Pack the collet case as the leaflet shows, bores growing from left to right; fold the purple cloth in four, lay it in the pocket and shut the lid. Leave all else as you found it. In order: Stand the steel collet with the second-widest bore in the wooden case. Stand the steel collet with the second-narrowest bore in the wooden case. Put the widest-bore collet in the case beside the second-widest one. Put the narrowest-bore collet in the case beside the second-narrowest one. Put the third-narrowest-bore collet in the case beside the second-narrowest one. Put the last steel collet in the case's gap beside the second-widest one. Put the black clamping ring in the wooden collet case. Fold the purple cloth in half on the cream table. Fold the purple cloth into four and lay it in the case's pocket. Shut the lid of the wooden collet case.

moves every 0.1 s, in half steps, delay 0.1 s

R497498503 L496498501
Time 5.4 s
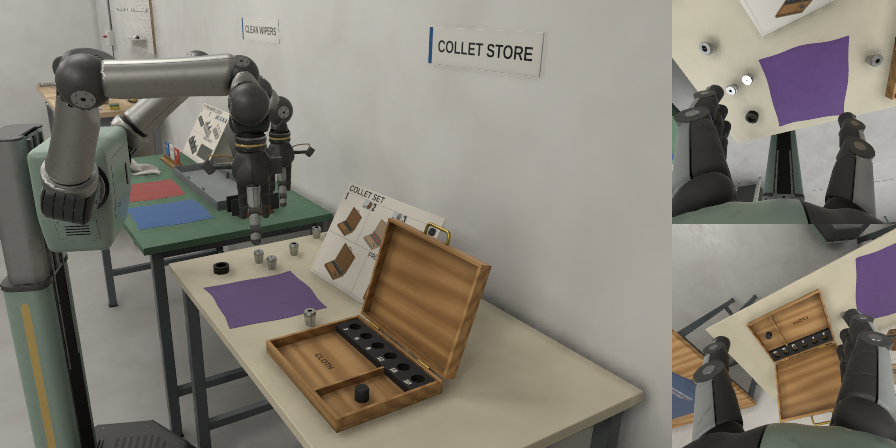C519 R457601541501600500486500599126t500425645i523574647m500574647r477574647e380533541 L456626670499600500513500401126t500576645i523426647m500426647r477426647e394544713

Li500498499r500498499
Li500490495r500490495
Li500486493r500486493
Li500481489r500481489
Li500485491r500485491
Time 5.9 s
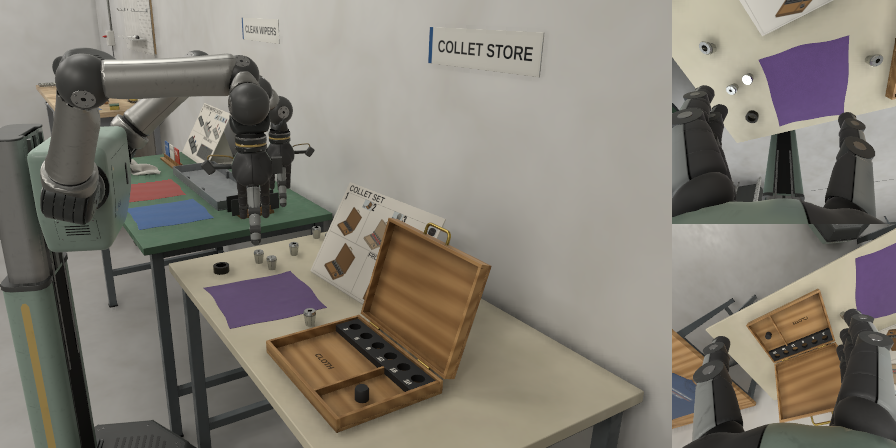C519 R457601541501600500486500599126t500425645i523574647m500574647r477574647e380533541 L456626669499600500513500401126t500576645i523415641m500426647r477415641e394544713

Li500488492r500488492
Li500491493r500491493
Li500494495r500494495
hold
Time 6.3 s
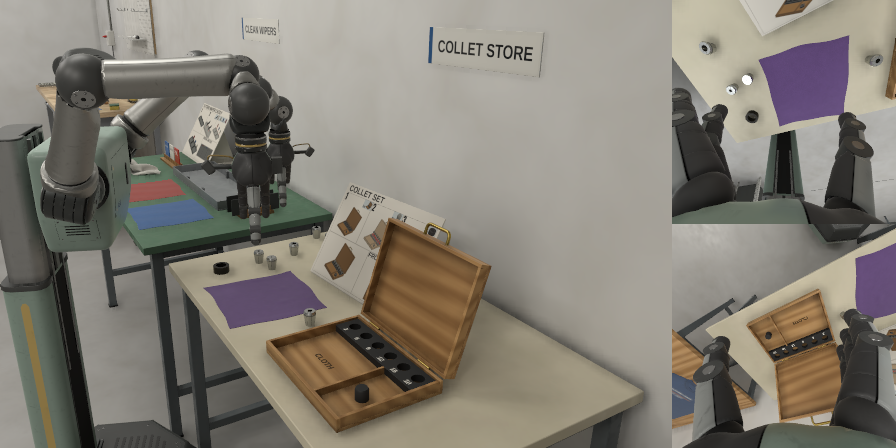C519 R457601541501600500486500599126t500425645i523574647m500574647r477574647e380533541 L456626669499600500513500401126t500576645i523400631m500426647r477400631e394544713

L498504507499500498500t500496500m500504500
L498510515501498496500t500493500m500507500
L498518526501494496500t500490500m500510500
L498526534502492493500t500489500m500510500
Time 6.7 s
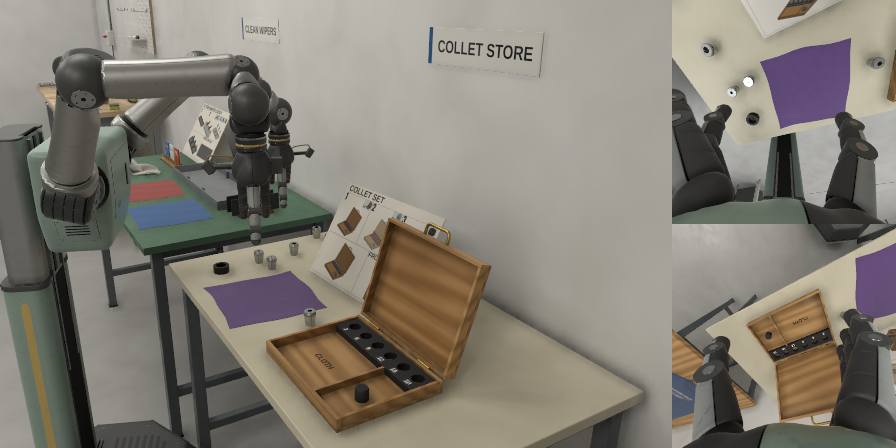C519 R457601541501600500486500599126t500425645i523574647m500574647r477574647e380533541 L456627671501600501515501401121t500570645i523398629m500432647r477398629e394544715

L497536545503492491500t500491500m500510500
L497542551503490489500t500492500m500510500
L498544555505490488500t500494500m500511500
L499546557505490488500t500494499m500511499
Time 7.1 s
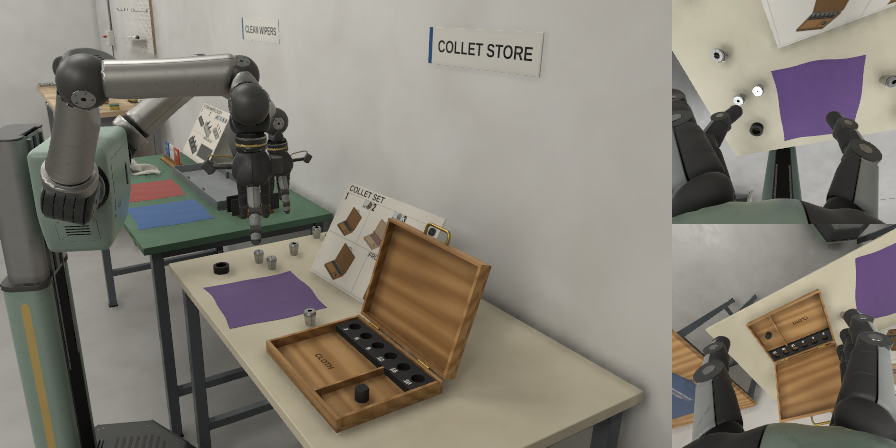C519 R457601541501600500486500599126t500425645i523574647m500574647r477574647e380533541 L457636681508600503522501402097t500560646i523398629m500445647r477398629e393547725

L499546557504488486500t500494499m500511500
L499546557504488486500t500493499m500511500
L498546555505490488500t500492500m500511500
L498546555505490488500t500491500m500512500
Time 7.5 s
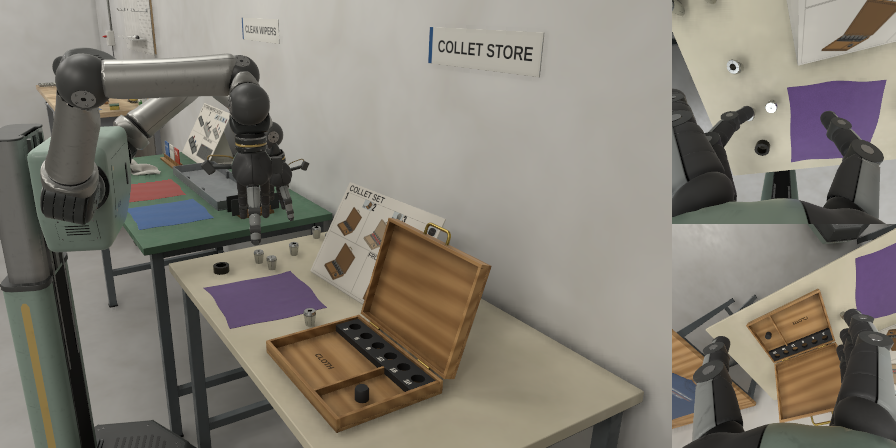C519 R457601541501600500486500599126t500425645i523574647m500574647r477574647e380533541 L457646693517598508530502405077t500553645i523398629m500458647r477398629e392551735

L499546557505488488500t500491500m500505500
L499546557502488487500t500491500m500505500
L498546555504490486500t500491500m500503500e497540543
L497548558505490488500t500491500m500503500e499544542
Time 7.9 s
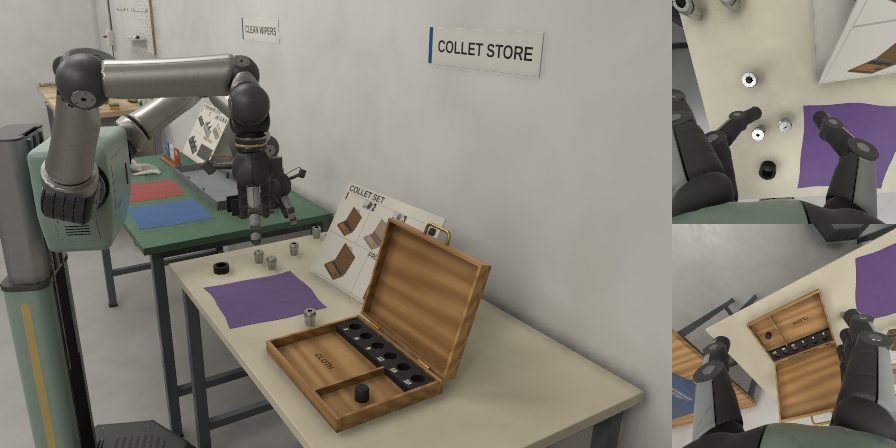C519 R457601541501600500486500599126t500425645i523574647m500574647r477574647e380533541 L458657706525596512538502407059t500543645i523398629m500467647r477398629e391557743

L498548555505490488500t500498500m500501500e498548540
L498546555505488488500t500492499i500502502m500515497r500502502e496550541
L497542551505490488500t500498500i500500499m500501500r500500499e495554539
L499534544503492489500t500496500e494548533
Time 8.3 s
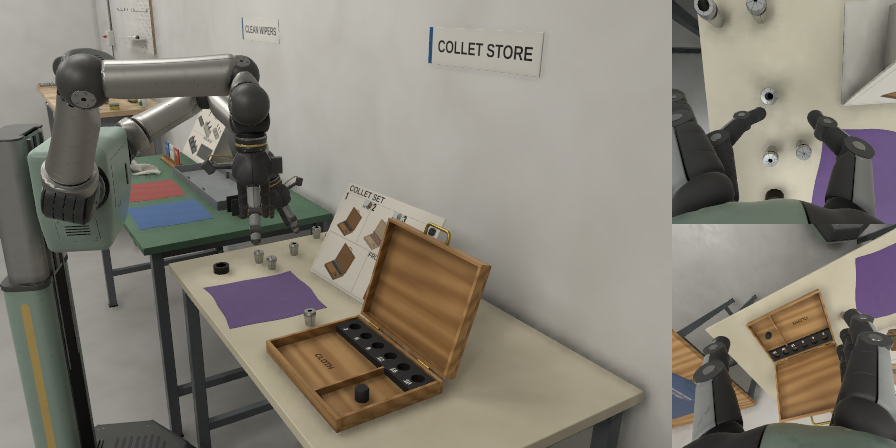C519 R457601541501600500486500599126t500425645i523574647m500574647r477574647e380533541 L458667718532593517545501411044t500536645i523398630m500475646r477398630e390567753

L498528534502494493500t500497500e496536522
L499518523503496495500i500498498r500498498e498522513
R497498499 L498510513503496495500i500498498r500498498
hold
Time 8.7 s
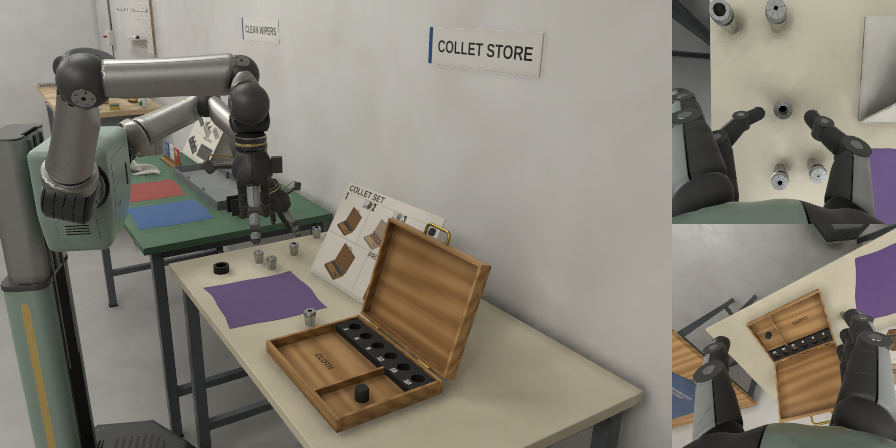C519 R457601541501600500486500599126t500425645i523574647m500574647r477574647e380533541 L459673724537591520549500413046t500533645i523401633m500470647r477401633e388575759

L498498501500500500500
Li500498498r500498498
hold
L500506500
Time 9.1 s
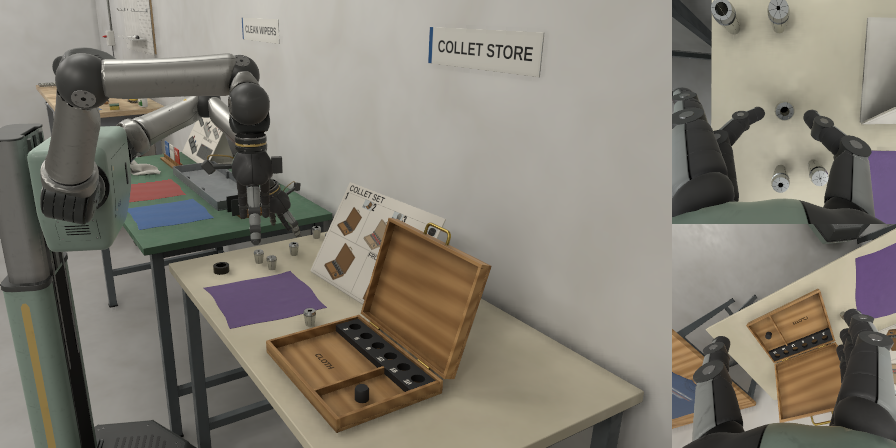C519 R457601541501600500486500599126t500425645i523574647m500574647r477574647e380533541 L459673725537591521549500413046t500533645i523403634m500470647r477403634e388575759

L499520498i500497498r500497498
L497534499
L497544499i500496497r500496497
L500542500i500495496r500495496
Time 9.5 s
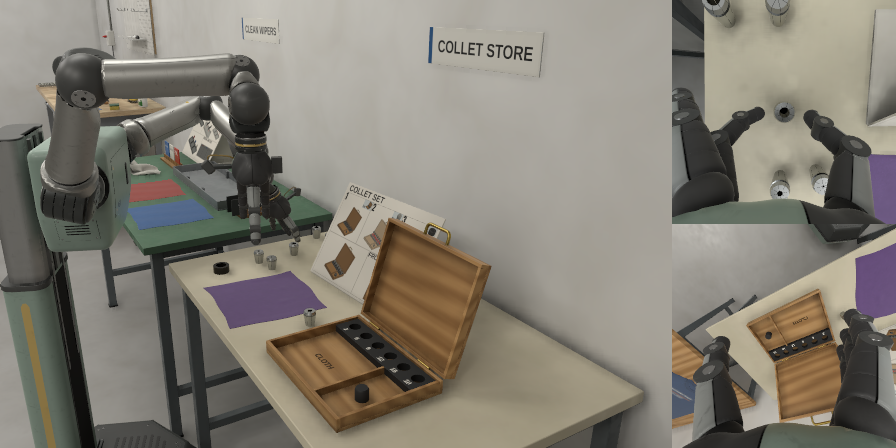C519 R457601541501600500486500599126t500425645i523574647m500574647r477574647e380533541 L459679724537591521549500413045t500533645i523401633m500470647r477401633e389578759

L498534501
L496524501t500496500m500504500e505524503
L496516501t500493500m500507500
L498508501t500490500m500510500
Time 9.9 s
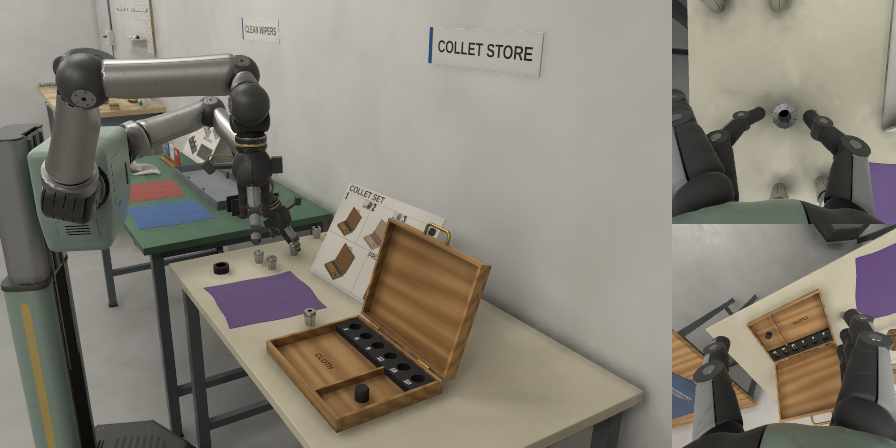C519 R457601541501600500486500599126t500425645i523574647m500574647r477574647e380533541 L459686724537591521549500413042t500531645i523398629m500471647r477398629e391583759

Lt500489500m500511500
Lt500491500
Lt500497499i500501501m500506498r500501501
Lt500492496i500504504m500515493r500504504
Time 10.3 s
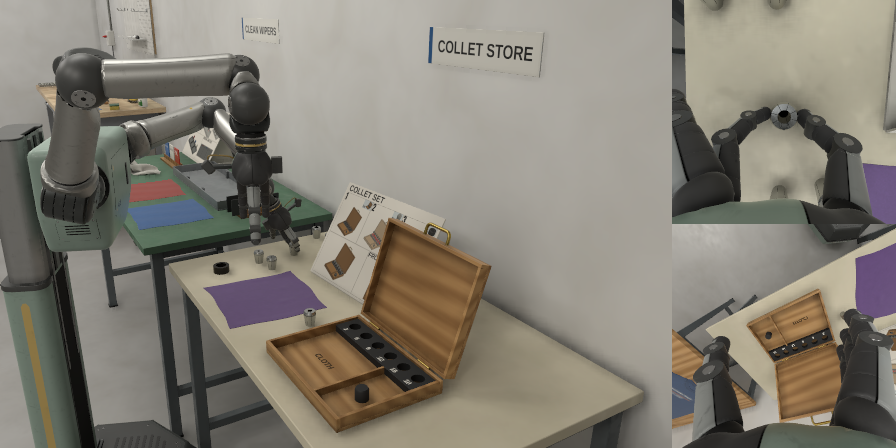C519 R457601541501600500486500599126t500425645i523574647m500574647r477574647e380533541 L459687724537591521549500413028t500524646i523397629m500478648r477397629e392584759

L496500501t500487494i500506505m500523490r500506505
Li500507505m500521491r500507505
Lt500484495i500506505m500522492r500506505
Lt500485495i500507505r500507505
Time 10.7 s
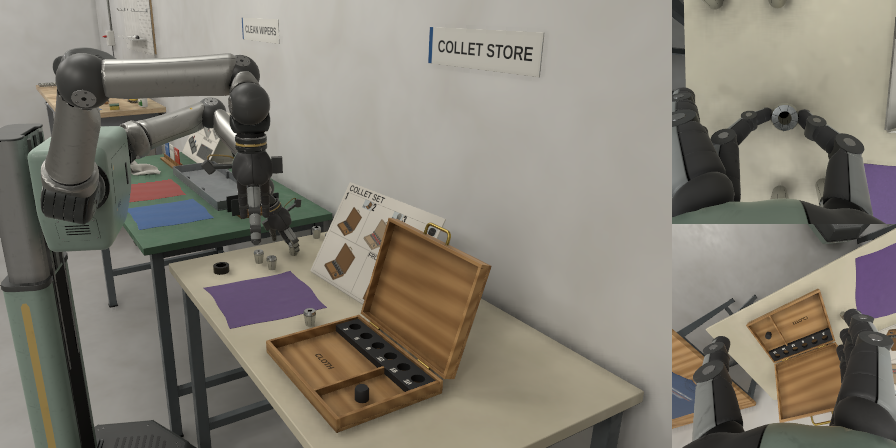C519 R457601541501600500486500599126t500425645i523574647m500574647r477574647e380533541 L459687724537591521549500413026t500524644i523404635m500480646r477404635e392584759

Li500507505r500507505
L498496501i500507504r500507504
L498494501i500506504r500506504
Li500506504r500506504
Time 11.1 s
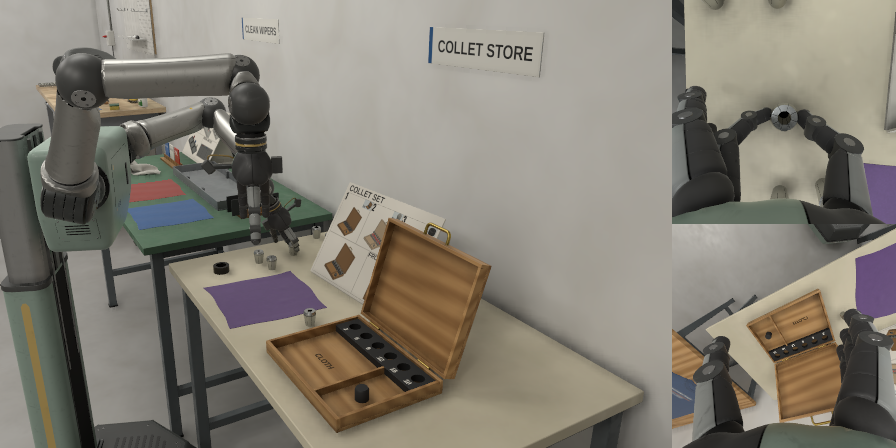C519 R457601541501600500486500599126t500425645i523574647m500574647r477574647e380533541 L459687724537591521549500413026t500523644i523412640m500479646r477412640e392584759

hold
Li500502501m500523491r500502501
hold
hold
R496490501e505492503 L496488501e501492497
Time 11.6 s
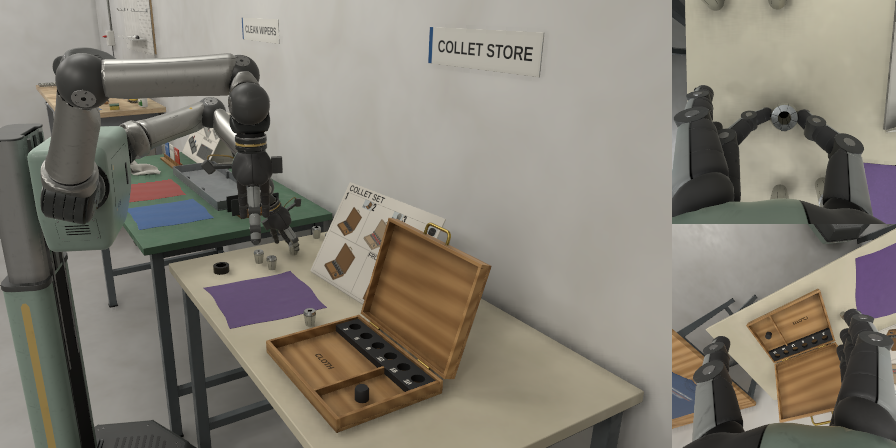C519 R457601541501600500486500599126t500425645i523574647m500574647r477574647e380533541 L459686724537591521549500413026t500523644i523417643m500479646r477417643e391584759

R496476501e505478503 L496474501i500501500r500501500e501478497
R496460501e506464505 L498460501e501464497
R496450501e507458508 L497450499i500502501r500502501e501458497
R498446501e507456510 L497446499i500503501r500503501e499456498
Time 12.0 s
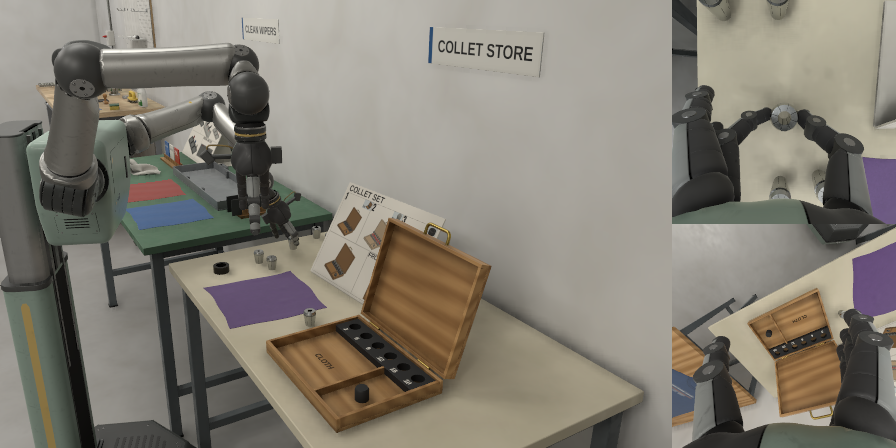C519 R457595541501600500486500599126t500425645i523574647m500574647r477574647e380528541 L459680724537591521549500413026t500523644i523418643m500479646r477418643e391579759

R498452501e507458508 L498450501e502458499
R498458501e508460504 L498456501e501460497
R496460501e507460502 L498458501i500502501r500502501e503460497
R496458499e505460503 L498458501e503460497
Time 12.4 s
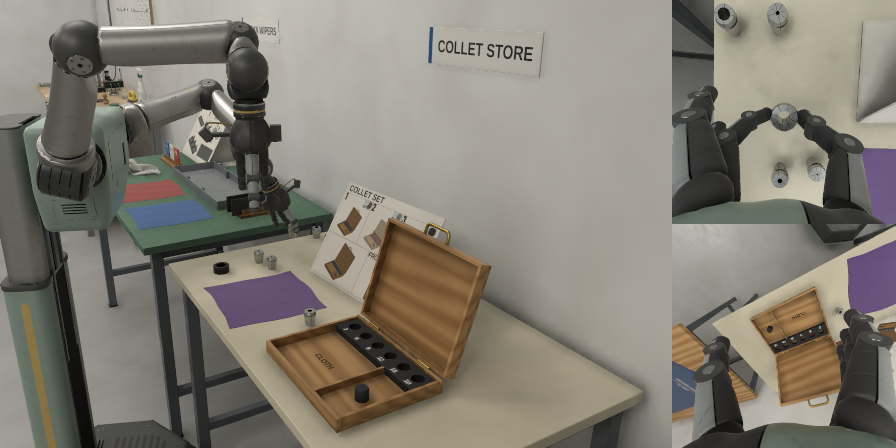C519 R457584541501600500486500599126t500425645i523574647m500574647r477574647e380518542 L459670724537591521549500413026t500523644i523421644m500479646r477421644e391569759

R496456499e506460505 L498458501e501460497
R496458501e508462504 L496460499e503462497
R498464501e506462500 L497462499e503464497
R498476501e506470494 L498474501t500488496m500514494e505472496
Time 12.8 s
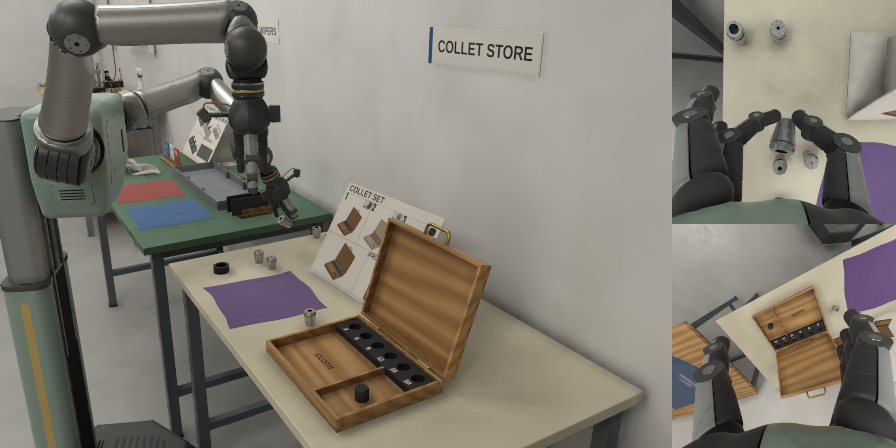C519 R457575541501600500486500599126t500425645i523574647m500574647r477574647e380509542 L459661724537591521549500413002t500515642i523422645m500495641r477422645e391560759

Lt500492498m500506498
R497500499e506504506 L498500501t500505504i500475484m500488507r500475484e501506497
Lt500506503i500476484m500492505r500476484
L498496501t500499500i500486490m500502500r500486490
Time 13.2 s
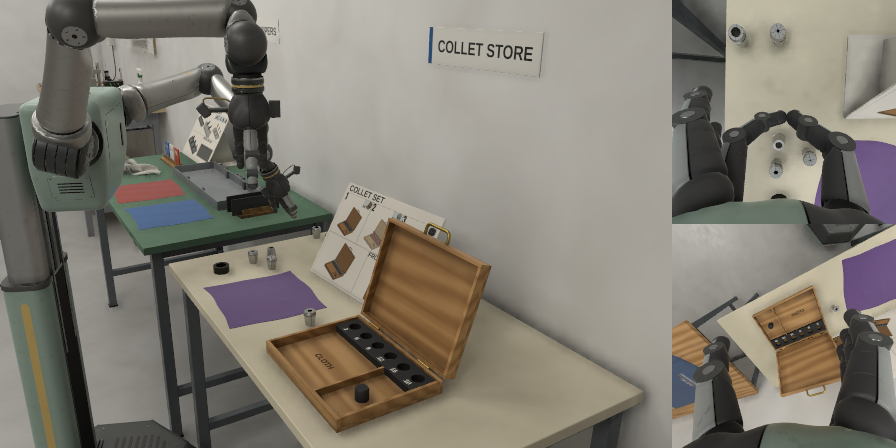C519 R457574540501600500486500599126t500425645i523574647m500574647r477574647e380506541 L459659724537591521549500413002t500513643i523409638m500493643r477409638e391557759

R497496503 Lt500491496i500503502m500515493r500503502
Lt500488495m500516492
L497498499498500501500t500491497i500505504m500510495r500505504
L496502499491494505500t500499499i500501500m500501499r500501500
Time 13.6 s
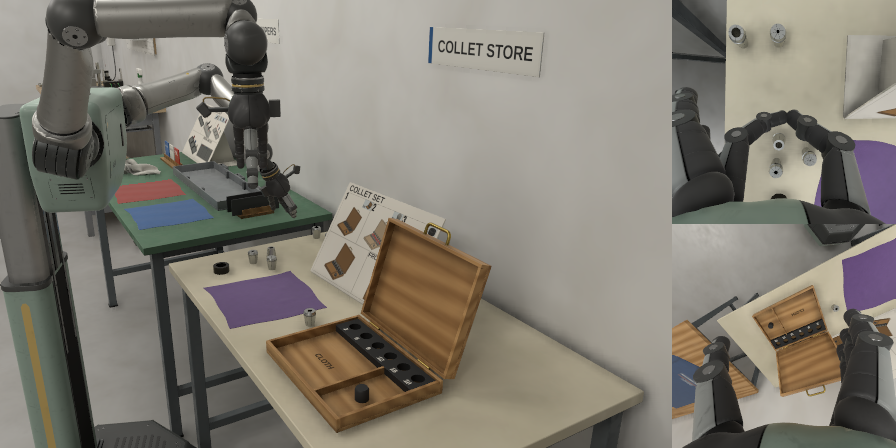C519 R457574541501600500486500599126t500425645i523574647m500574647r477574647e380506542 L459659724537591521549500413000t500511642i523406636m500498642r477406636e391557759

L491508499483488512500t500511502i500494496m500485503r500494496
L484514497471480520500t500520503i500491493m500474505r500491493
L480516496460474527500i500492494m500476504r500492494
L477518495457472530500t500513501
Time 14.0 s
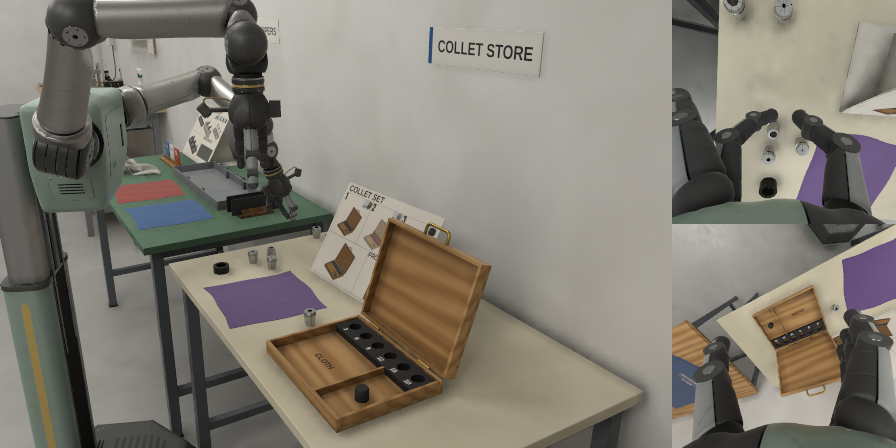C519 R457574541501600500486500599126t500425645i523574647m500574647r477574647e380506542 L457662723524597508560492420024t500522644i523400631m500480646r477400631e390559761

L477520495456472528500t500506500i500497497r500497497
L477522495455472529500i500498498m500498500r500498498
L477520495455472531500
L475520495455472531500i500497497r500497497
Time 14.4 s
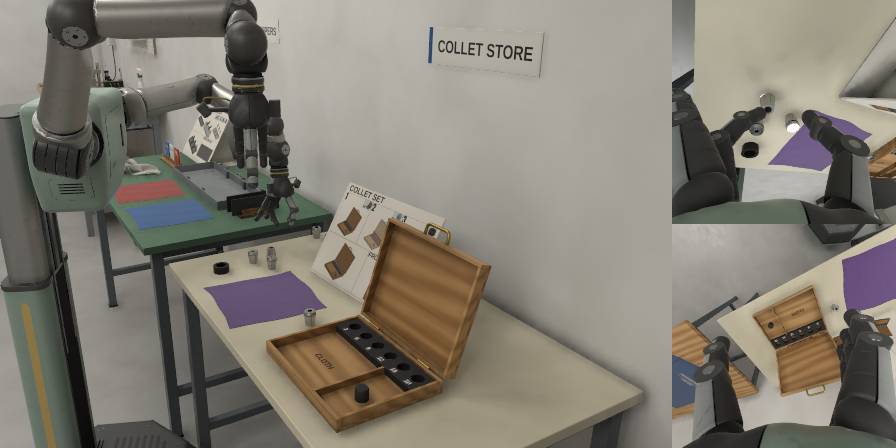C519 R457574541501600500486500599126t500425645i523574647m500574647r477574647e380506542 L452666721503597478578484440042t500531645i523399631m500471646r477399631e386566765

L475522493455472531500
L475524493455472529500
L475524493456472528500
L475522493456472528500
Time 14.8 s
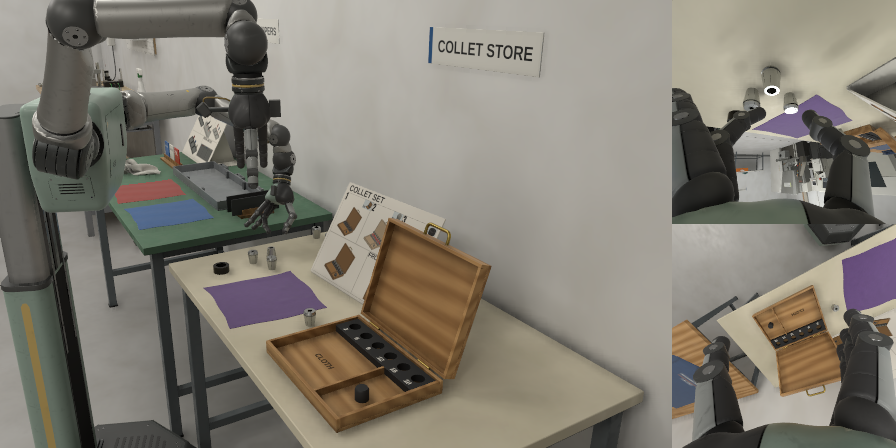C519 R457574541501600500486500599126t500425645i523574647m500574647r477574647e380506542 L447671719490583446592487463042t500531645i523399631m500471646r477399631e385576767

L477522493458474528500
L480518496467478523500
L486510496478486515500
L491504497487492506500
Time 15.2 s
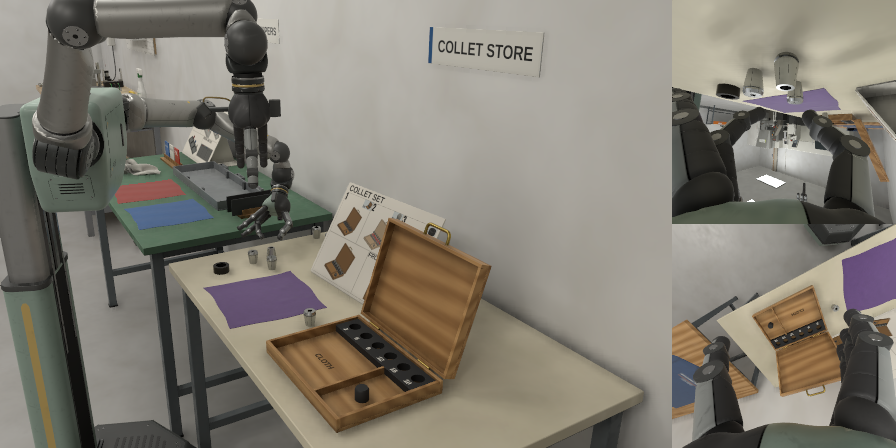C519 R457574541501600500486500599126t500425645i523574647m500574647r477574647e380506542 L443675717487563423598499483042t500531645i523399631m500471646r477399631e383587768

hold
hold
hold
hold
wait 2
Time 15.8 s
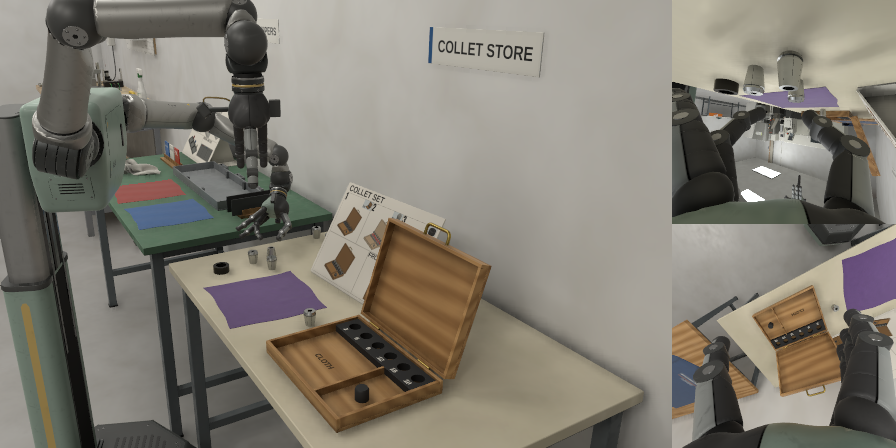C519 R457574541501600500486500599126t500425645i523574647m500574647r477574647e380506542 L442676717488560421599499485042t500531645i523399631m500471646r477399631e382589768

L497498499
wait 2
L499516498
L501534497
L501542496
L499540498t500499500i500498498m500501500r500498498
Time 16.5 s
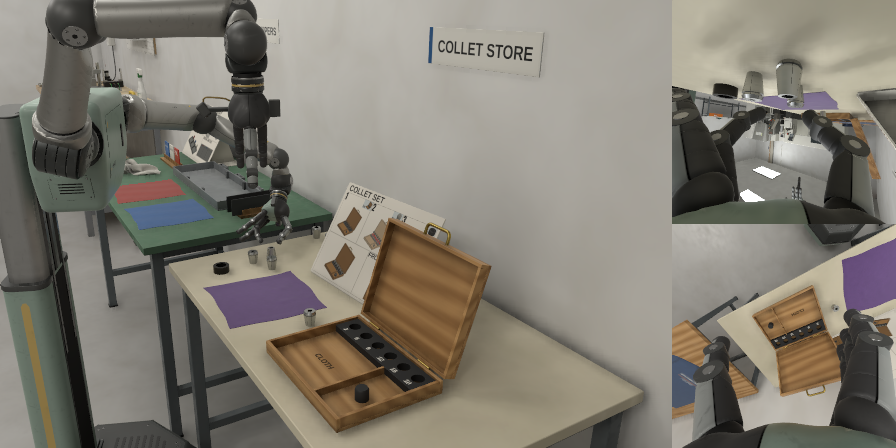C519 R457574541501600500486500599126t500425645i523574647m500574647r477574647e380506542 L442679716488560421599500485042t500531645i523399631m500471646r477399631e384591766

L498530501t500495500m500505500
R496498499 L497518499t500492500m500508500
L497506499t500489500m500511500
Lt500489500m500511500
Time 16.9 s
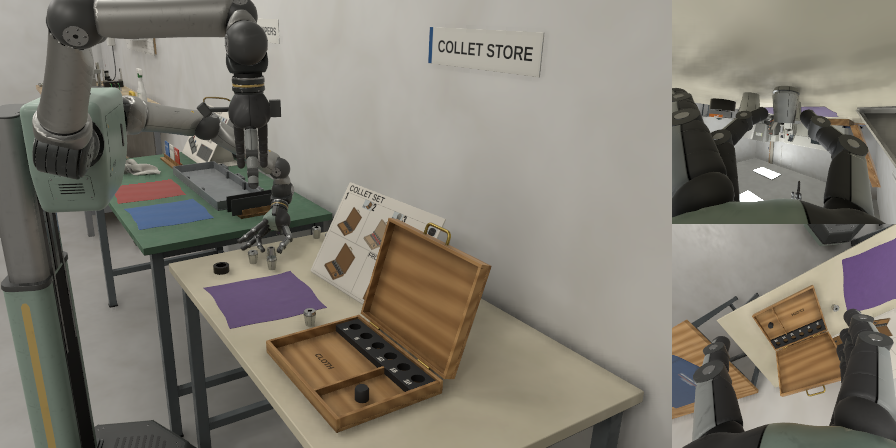C519 R457574541501600500486500599126t500425645i523574647m500574647r477574647e380506542 L443686716488560421599500485035t500527645i523400631m500475646r477400631e386595763

Lt500499500m500502500
Lt500496498i500499499m500508497r500499499
Lt500490496i500502502m500517493r500502502
Lt500486495i500505504m500521491r500505504
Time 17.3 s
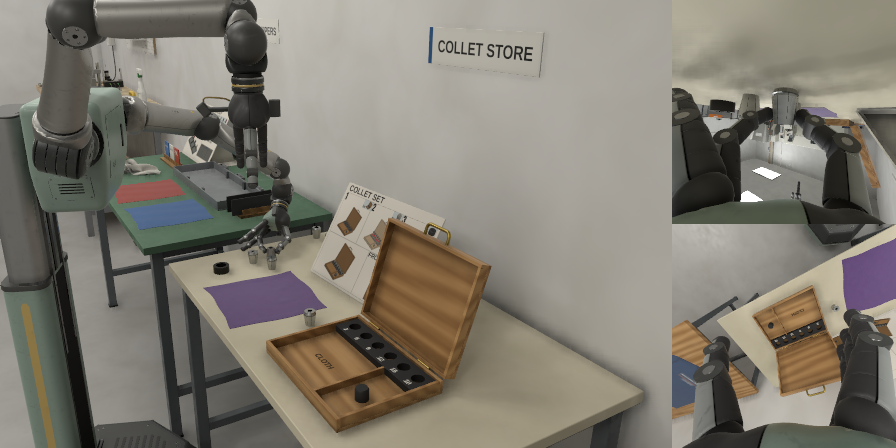C519 R457574541501600500486500599126t500425645i523574647m500574647r477574647e380506542 L443687716488560421599499485023t500522645i523400632m500481647r477400632e386595763

Li500507505r500507505
Lt500485495i500507505m500520492r500507505
L498496501502500499500i500507505r500507505
L496480501508500500500i500507504r500507504
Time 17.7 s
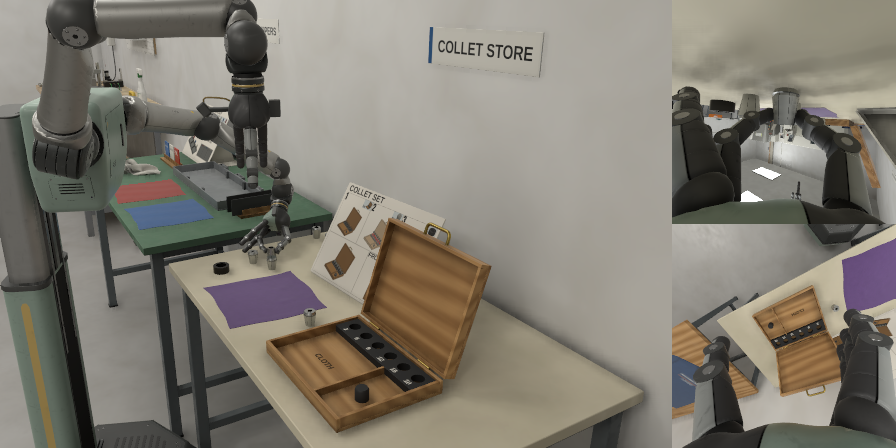C519 R457574541501600500486500599126t500425645i523574647m500574647r477574647e380506542 L443687716488560421599499485020t500521644i523407637m500483646r477407637e386595763

L494464500515500500500i500506504r500506504
L490460501527502498500
L486466502537504497500i500504502m500521491r500504502
L487474500542502495500i500502501r500502501
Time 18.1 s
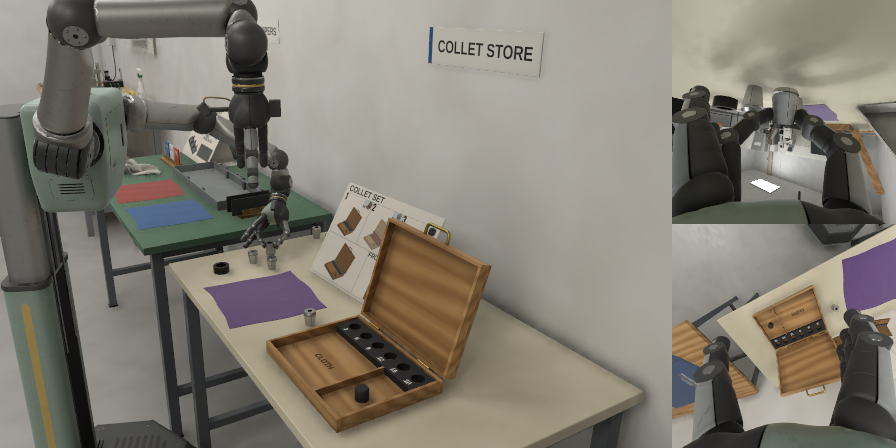C519 R457574541501600500486500599126t500425645i523574647m500574647r477574647e380506542 L442681717488569429599501484020t500520644i523414642m500482646r477414642e382589768

L487484498547502496500
L487488500547504496500i500502501r500502501e513458494
L487488500547504496500e523460487
L487490498549502495500e529474480
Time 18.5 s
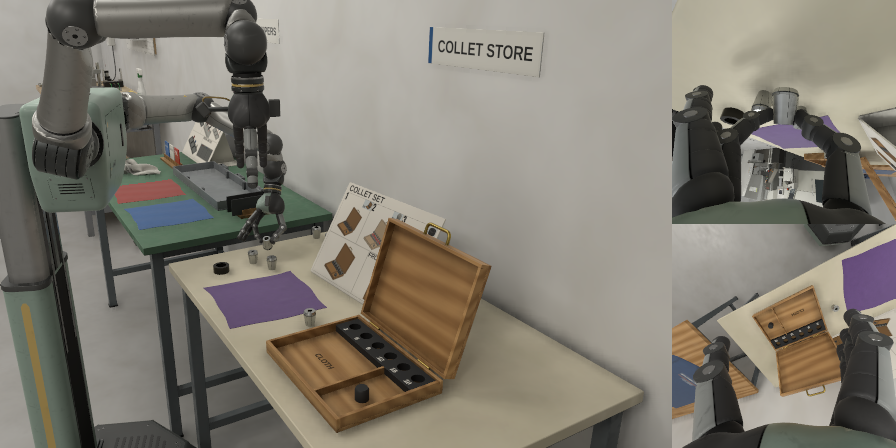C519 R457574541501600500486500599126t500425645i523574647m500574647r477574647e380506542 L439678717490590457598503483020t500520644i523417643m500482646r477417643e381580770

L485494498549502495500e535480472
L487496498547502496500e547480462
L487498500547502496500
L485502498549504495500e560484437
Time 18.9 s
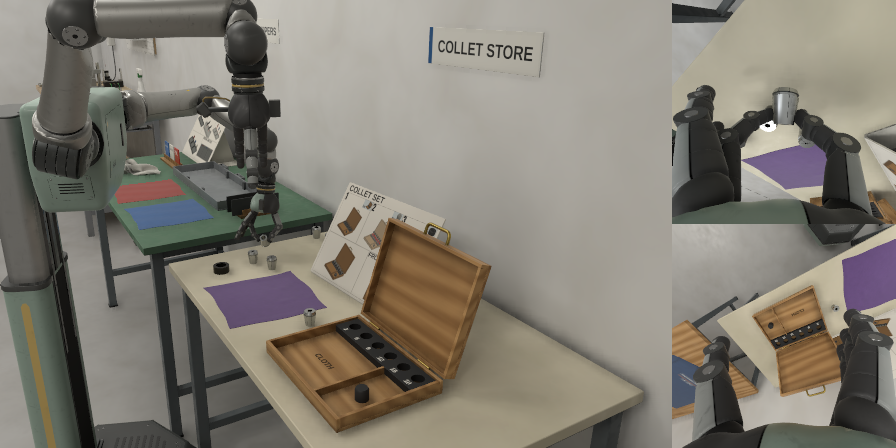C519 R457574541501600500486500599126t500425645i523574647m500574647r477574647e380506541 L436677718493599492598505483020t500520644i523418644m500482646r477418644e388575765

L483508499549504495500e568476422
L485512498549502495500e573480404
L485516498547502496500e571488392
L484520501547502496500e568494374
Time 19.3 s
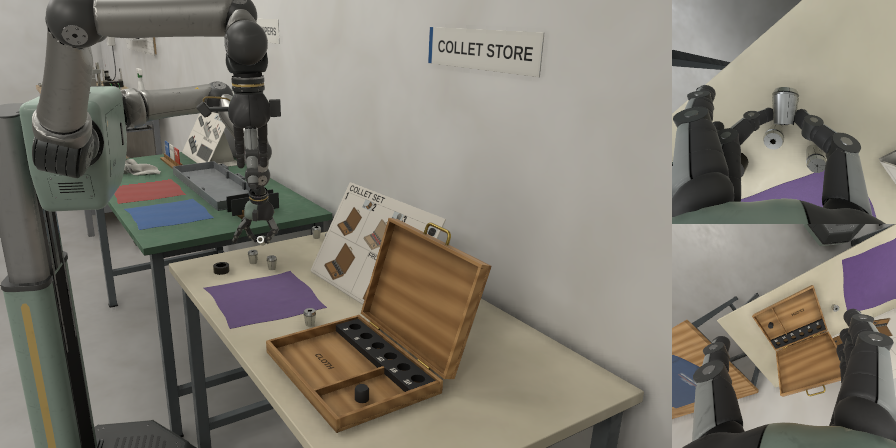C519 R457574541501600500486500599126t500425645i523574647m500574647r477574647e380506541 L434679719497596528598508483020t500520644i523418644m500482646r477418644e401570749

L488518502547502496500e561502359
L487520500539502496500e544514373
L491520499528502495500e527520404
L492524502514502498500e514518437
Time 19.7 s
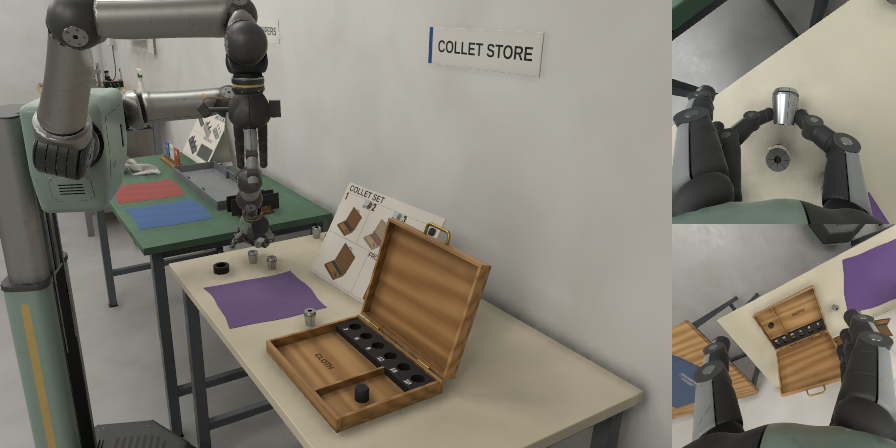C519 R457574540501600500486500599126t500425645i523574647m500574647r477574647e380506542 L431684720501581558598510485020t500520644i523418644m500482646r477418644e414570722

L495524504504500501500e507512469
L497516503
hold
hold
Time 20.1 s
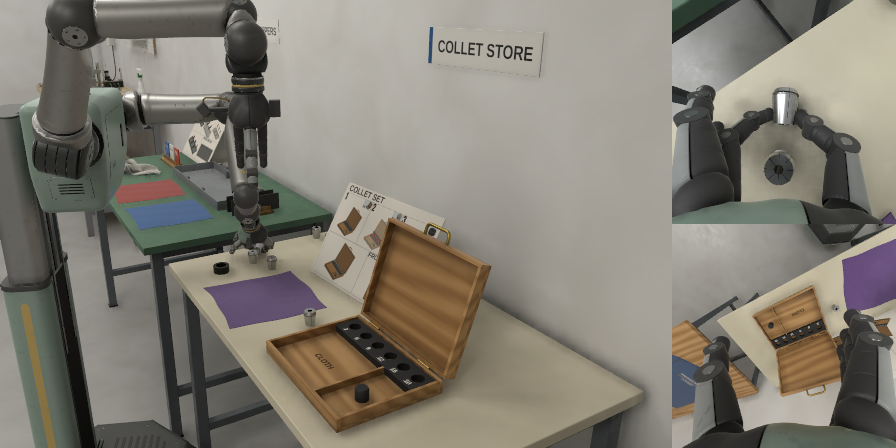C519 R457574541501600500486500599126t500425645i523574647m500574647r477574647e380506542 L430689720501577564598511485020t500520644i523418644m500482646r477418644e416573713

hold
L496500501
L496504501
L498506501
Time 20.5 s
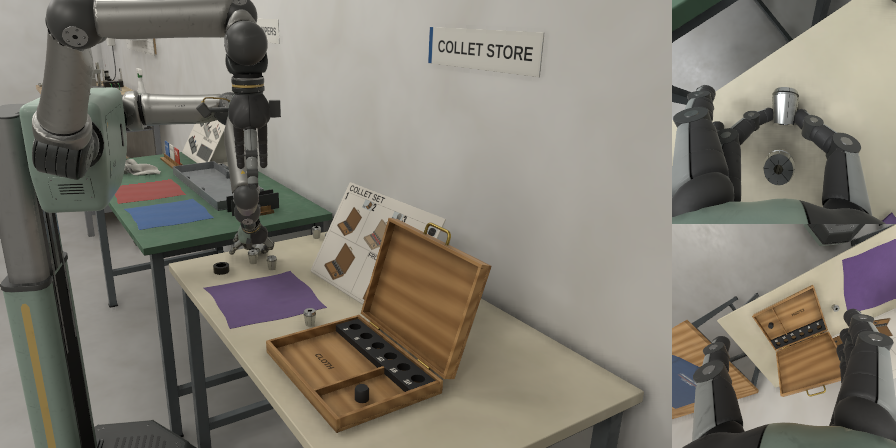C519 R457574540501600500486500599126t500425645i523574647m500574647r477574647e380506542 L430689720501577564598511485020t500520644i523418644m500482646r477418644e416574713

L498506501
L499508503
L497508503
L496508501
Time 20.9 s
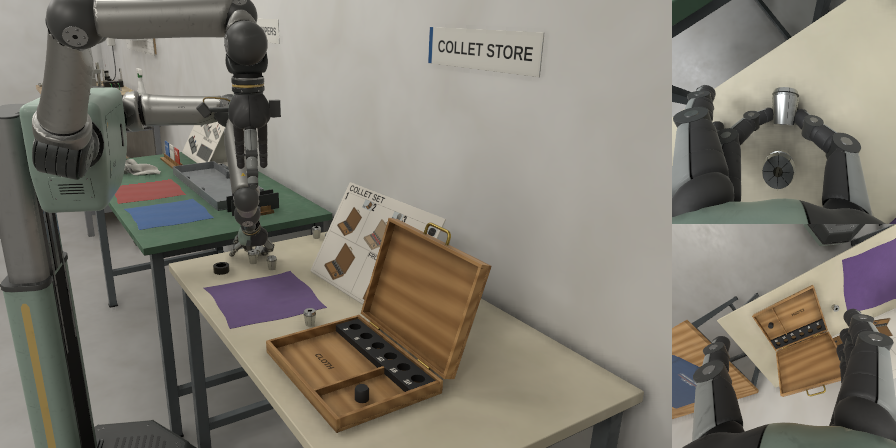C519 R457574541501600500486500599126t500425645i523574647m500574647r477574647e380506542 L431691720501577564598511485020t500520644i523418644m500482646r477418644e416575713

L498498501
hold
hold
hold
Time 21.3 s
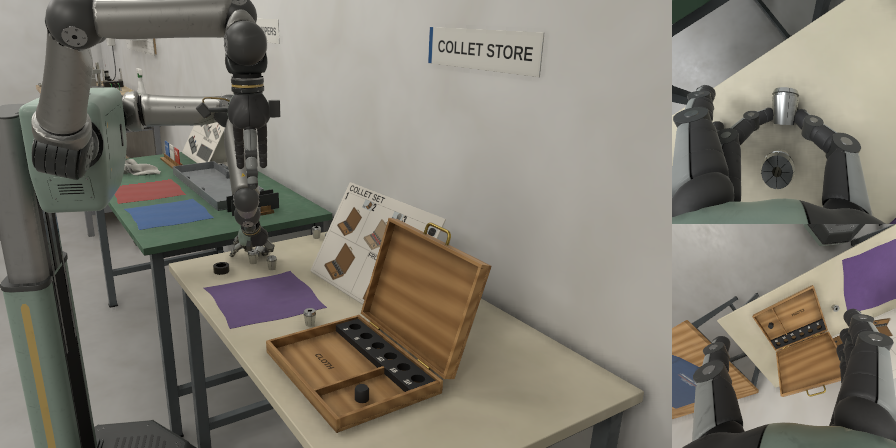C519 R457574541501600500486500599126t500425645i523574647m500574647r477574647e380506542 L431691720501577564598510485020t500520644i523418644m500482646r477418644e416575712

L496498501
hold
Lt500491497m500513495
L497500503t500499500m500502500
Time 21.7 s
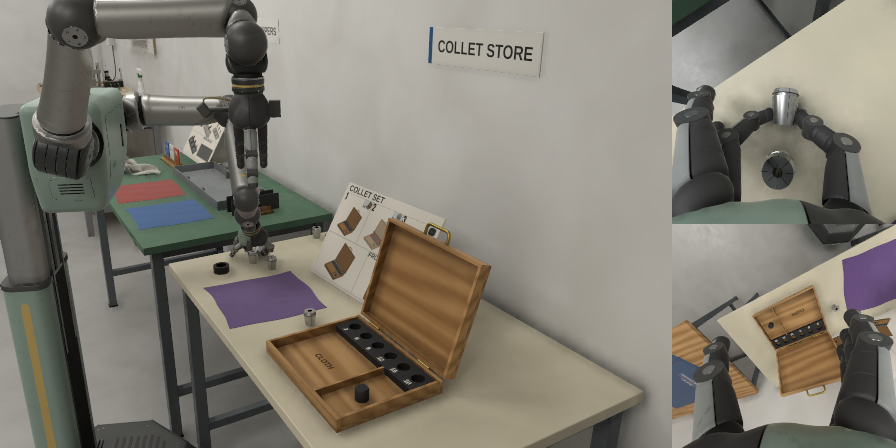C519 R457574540501600500486500599126t500425645i523574647m500574647r477574647e380506542 L431691720501577564598511485020t500520644i523418644m500482646r477418644e416575713

Lt500501500m500499500
hold
Lt500501500
Lt500502500m500500499
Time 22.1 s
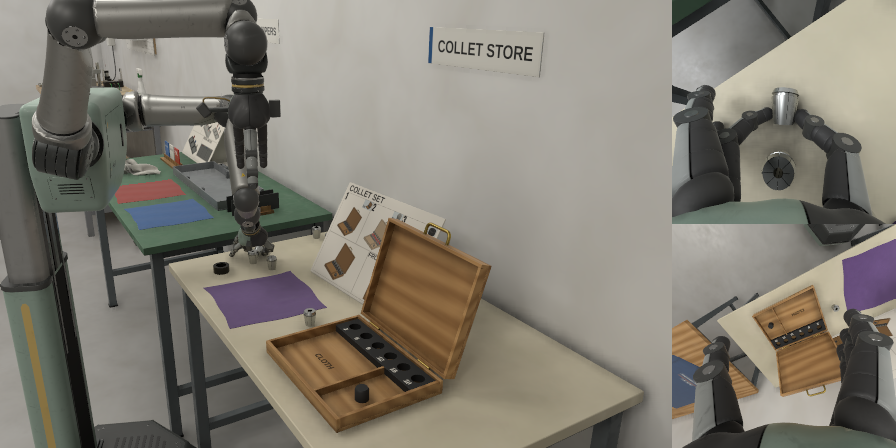C519 R457574540501600500486500599126t500425645i523574647m500574647r477574647e380506542 L430691720501577564598511485024t500521645i523418644m500480647r477418644e416575713

Lt500505500m500497500
Lt500510500i500491494m500491500r500491494
Lt500514500i500487492m500489500r500487492
Lt500514500i500484489m500492500r500484489
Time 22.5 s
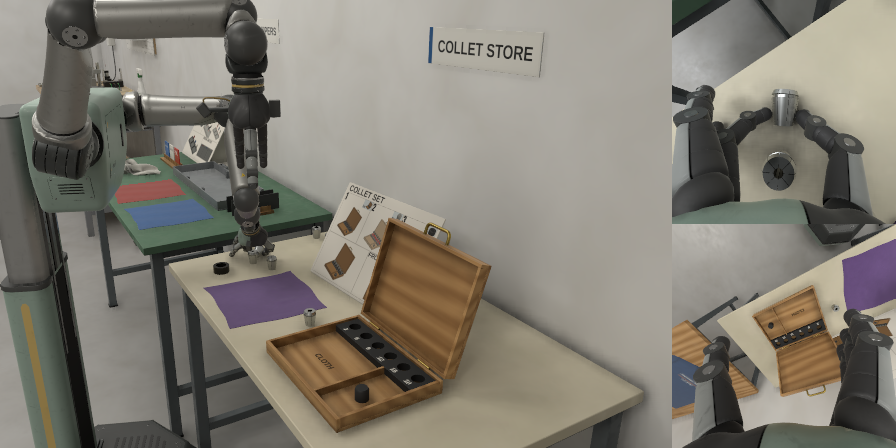C519 R457574541501600500486500599126t500425645i523574647m500574647r477574647e380506542 L430691720501577564598511485030t500524644i523417643m500477646r477417643e416575713

Lt500512500i500488491r500488491
Lt500510500i500492493m500499500r500492493
Li500495496r500495496
L498500501t500505501
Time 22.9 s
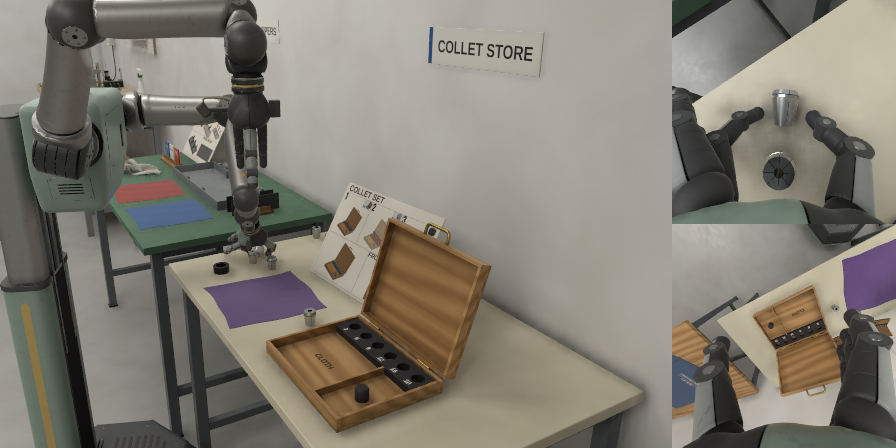C519 R457574540501600500486500599126t500425645i523574647m500574647r477574647e380506542 L430691720501577564598510485049t500536644i523401632m500469646r477401632e416575713

Lt500503501
Lt500501501
L499492503498500501500t500499501
L499478503494500500500
L499466504488498502500t500495500
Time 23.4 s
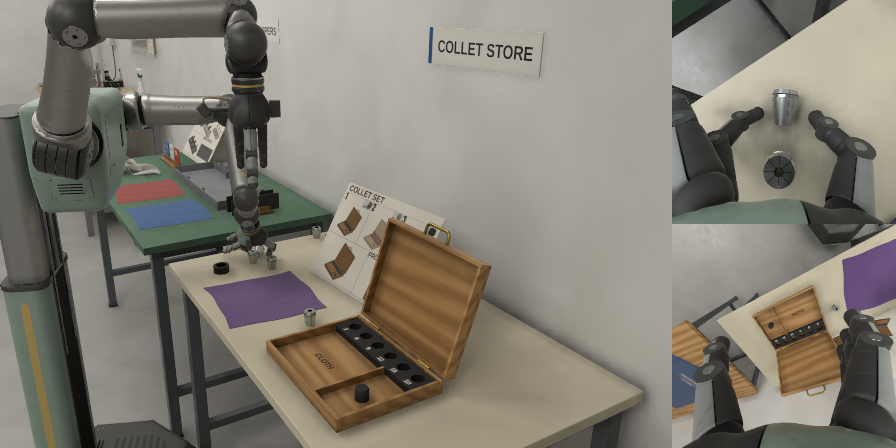C519 R457574540501600500486500599126t500425645i523574647m500574647r477574647e380506542 L430690720501577563598510485052t500539645i523398629m500469646r477398629e416574713

L499460509478496503500t500495500
L497462511466496504500
L498474513456496507500e452462620
L500482515450494507500e433492640
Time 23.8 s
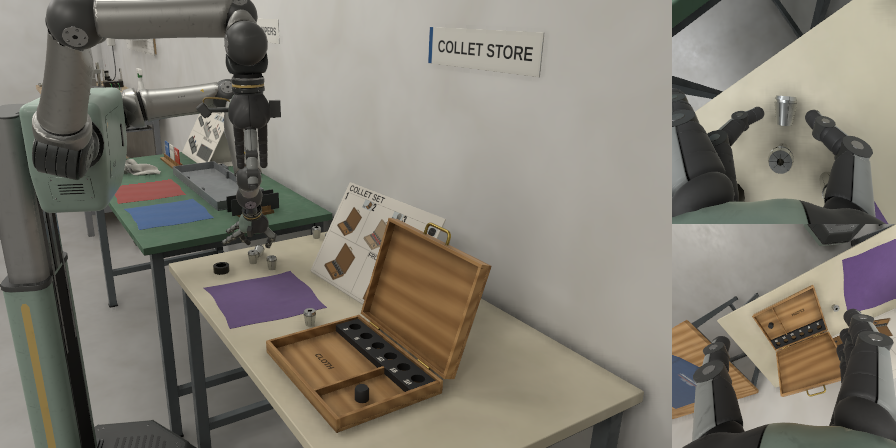C519 R457574540501600500486500599126t500425645i523574647m500574647r477574647e380506542 L430683721499587550598510485048t500534645i523398629m500469646r477398629e411564728

L500486515446494508500t500499500e419518643
L499488517446494508500e413536625
L500490519448494508500e416538602
L499494517447494506500e428526573
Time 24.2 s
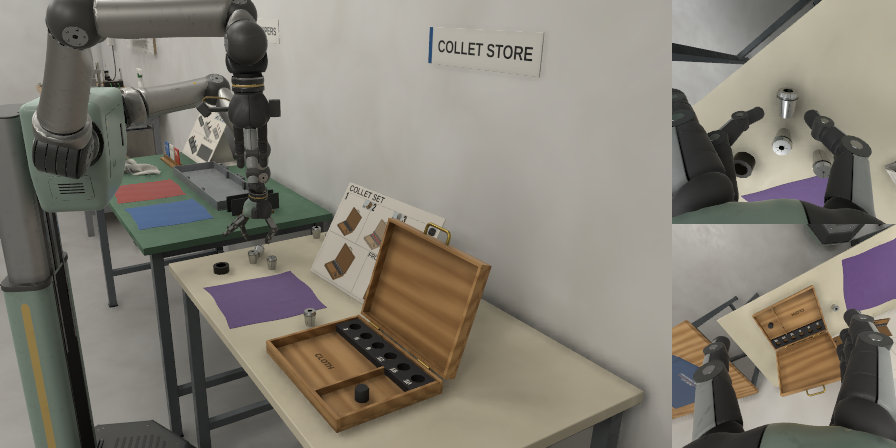C519 R457574541501600500486500599126t500425645i523574647m500574647r477574647e380506541 L431679723491599512598511485047t500533645i523398629m500469646r477398629e395566757

L500496515447494506500
L498500515448494508500
L498504513446494508500
L500504513445494507500
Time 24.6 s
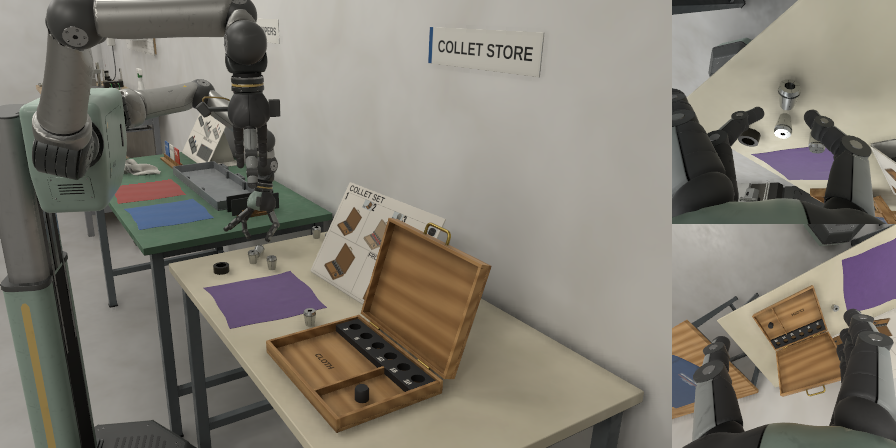C519 R457574541501600500486500599126t500425645i523574647m500574647r477574647e380506542 L431679725486595473598510486047t500533645i523398629m500469646r477398629e381571770

L500504513447494506500
L499506511454494506500
L498504507464496505500
L497502503478498503500
